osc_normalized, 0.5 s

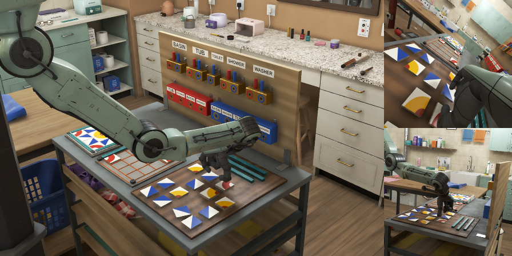R 611 -201 37, 1 4 -100, 35 93 4, 28, tips 22 23 129, 22 89 131, 8 52 90, -13 49 80. Base. Camera -563 -786 893, 78 44 -45, 48 -88 -4

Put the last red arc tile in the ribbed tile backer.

[-0.028, -0.193, -0.150, -0.006, 0.005, 0.004, 0.50, 0.000, 0.000, 0.000, 0.000, 0.000, 0.000, 0.000, 0.000, 0.000, 0.000, 0.000, 0.000, 0.000, 0.000, 0.000]
